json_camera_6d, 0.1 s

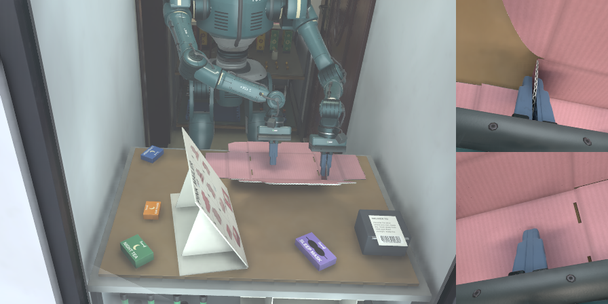R 154 32 1589, -3 100 8, -100 -2 -3, 0. L 317 65 1519, -3 97 25, -100 -2 -5, 3. Base. Camera 1769, 4 -82 -57
{"right": {"position": [0.154, 0.032, 1.589], "rotation": [0.031, 0.077, -0.997, -0.999, -0.024, -0.033], "gripper": 0.000}, "left": {"position": [0.317, 0.065, 1.519], "rotation": [0.047, 0.256, -0.965, -0.998, -0.021, -0.054], "gripper": 0.003}, "base": [0.000, 0.000, 0.000]}

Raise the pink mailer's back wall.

{"right": {"position": [0.154, 0.044, 1.598], "rotation": [0.031, 0.077, -0.997, -0.999, -0.024, -0.033], "gripper": 0.001}, "left": {"position": [0.317, 0.069, 1.522], "rotation": [0.048, 0.254, -0.966, -0.998, -0.020, -0.055], "gripper": 0.004}, "base": [0.000, 0.000, 0.000]}
